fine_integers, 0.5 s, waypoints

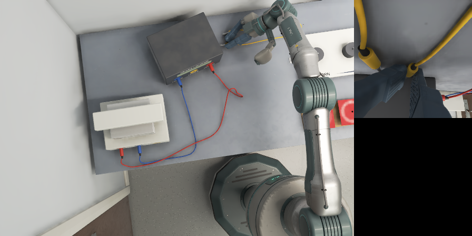R 738 102 919, -13 77 -63, -98 -1 18, 11. Base. Camera 335 393 2311, 11 -2 -99, -21 -98 -1
73785,10203,91909,-16844,18079,9832,1138,0,0,0

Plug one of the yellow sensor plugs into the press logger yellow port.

69244,8111,97909,-14076,19777,8591,622,3,-1,2
